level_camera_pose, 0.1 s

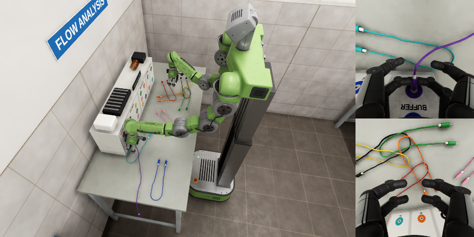R -34 1136 1291, 0 100 0, -32 0 -95, 26, tips 18 -21 130, 18 21 130, -18 21 130, -18 -21 130. L -308 1234 747, -11 99 3, -17 1 -99, 52, tips 18 38 133, 18 -30 147, -18 -11 129, -18 10 129. Base. Camera 1284, 0 78 63, 100 0 0
R491784573500600500468500405026t500500500i500500500m500500500r500500500 L423809437489599503483501401052t500500500i500500500m500500500r500500500 B500500500

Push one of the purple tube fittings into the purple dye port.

L419807437487599503483501401051m500536466r500465467
